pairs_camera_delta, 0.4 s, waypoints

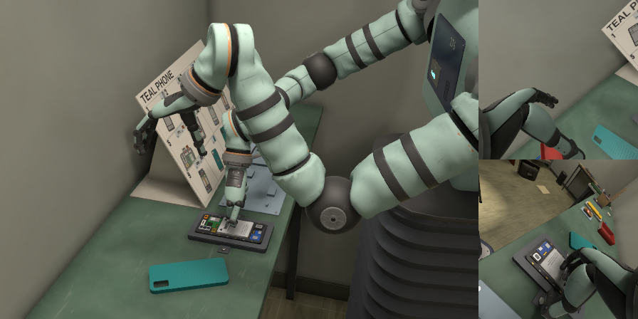R -2 124 1103, 4 76 65, -26 63 -73, 27, tips 13 12 91, 13 66 91, 5 36 62. L -111 -18 836, -1 86 51, 99 7 -9, 81, tips 13 10 103, 18 -89 104, 3 -90 105. Base. Camera 695, 1 -86 -51

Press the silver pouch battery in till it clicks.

R: position x=+0 y=+16 z=+9 grip=+3 thumb thumb_x=+0 thumb_y=-2 thumb_z=+0 index index_x=+0 index_y=+2 index_z=+0 middle middle_x=+0 middle_y=+0 middle_z=+1 | L: position x=+0 y=+0 z=+0 | base forward=+0 left=+0 turn_left=+0.0
